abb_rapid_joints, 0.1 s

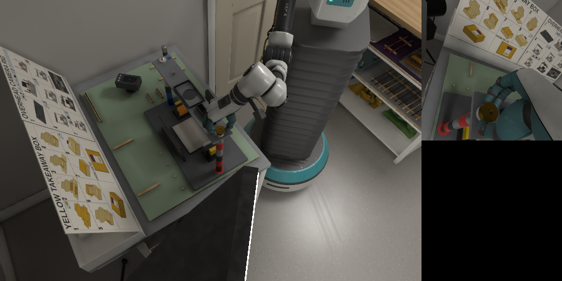R joints 48 -1 74 -35 -103 53, 591 -317 1108, 0 0 -100, 40 -92 0, 26, tips 16 26 124, 24 66 125, 6 67 125, -10 42 56, -22 42 51. Torso joints 447. Base. Camera 1141 -214 1948, -51 -12 -85, -22 97 -1
MoveAbsJ [48.3,-0.8,73.8,-35.0,-102.6,53.5], vmax, fine, tool0;
g_MoveTo 26.0;
Set_thumb [16.4,25.6,124.3];
Set_index [23.9,66.4,124.6];
Set_middle [5.9,66.9,125.3];
Set_ring [-9.9,41.8,56.3];
Set_little [-21.8,41.7,51.1];
Set_torso [446.6];
Set_base [0.0,0.0,0.0];

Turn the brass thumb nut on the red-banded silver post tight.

MoveAbsJ [43.4,3.7,85.8,-18.2,-97.8,29.0], vmax, fine, tool0;
g_MoveTo 30.9;
Set_thumb [15.7,24.0,124.2];
Set_index [23.8,68.3,124.6];
Set_middle [6.0,68.8,125.3];
Set_ring [-10.0,41.4,56.2];
Set_little [-21.3,41.3,51.2];
Set_base [0.1,0.1,0.0];
